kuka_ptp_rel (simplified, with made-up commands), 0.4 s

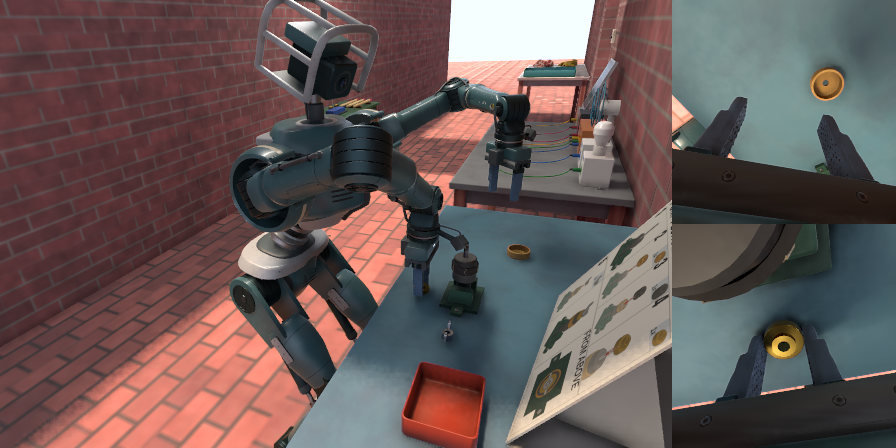R joints 115 18 -122 123 -80 58 -91, 323 -53 13, 0 0 -100, 10 -99 0, 36. L joints 123 56 -112 110 -71 89 -77, 420 252 152, 1 -1 -100, 79 -61 1, 70. Torso joints 262. Base. Camera 619 -831 544, -50 76 -41, 85 53 -5

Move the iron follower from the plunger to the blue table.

R: PTP_REL {A1 0.06, A2 0.04, A3 0.06, A4 0.03, A5 0.08, A6 0.08, A7 -0.01}
R: GRIP(52.5)
